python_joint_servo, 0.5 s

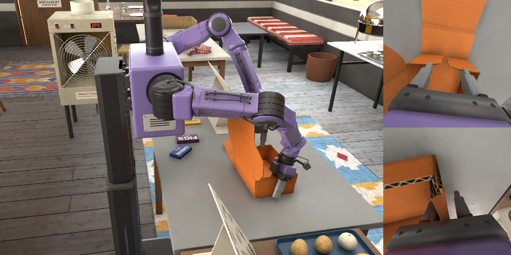R joints 92 20 45 77 -44 -81 -118, 448 -188 25, -31 -17 -93, 14 -98 14, 35. L joints 122 -9 24 97 -22 -35 -30, 442 57 95, 1 0 -100, 100 5 1, 69. Torso joints 805. Base. Camera -44 -1211 842, 15 88 -45, 99 -16 1
right.servo_j([1.599, 0.353, 0.784, 1.341, -0.760, -1.406, -2.067])
right.gripper.move(0.035)
left.servo_j([2.135, -0.161, 0.414, 1.696, -0.388, -0.610, -0.524])
left.gripper.move(0.069)
torso.move(0.805)
base.move(0.000, 0.000, 0.000)

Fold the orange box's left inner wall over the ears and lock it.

right.servo_j([1.566, 0.328, 0.790, 1.278, -0.705, -1.459, -2.097])
right.gripper.move(0.033)
left.servo_j([2.100, -0.157, 0.410, 1.666, -0.387, -0.620, -0.535])
left.gripper.move(0.070)
torso.move(0.804)
